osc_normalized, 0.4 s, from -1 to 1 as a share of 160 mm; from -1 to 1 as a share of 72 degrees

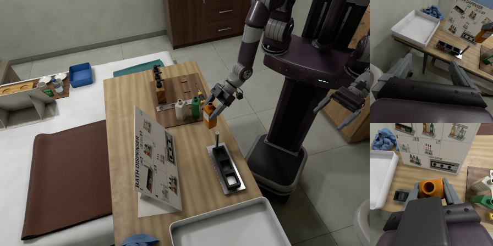R 516 -297 266, 66 -34 -67, -44 -90 1, 56. L 370 138 324, 75 -36 -55, -44 -90 0, 94. Base. Camera 1158 57 1062, -52 -39 -76, -54 84 -7

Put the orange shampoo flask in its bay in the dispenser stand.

[0.342, 0.482, -0.007, -0.002, 0.000, -0.096, -0.02, 0.002, 0.002, -0.001, 0.000, 0.000, 0.000, -1.00, 0.000, 0.000, 0.000]
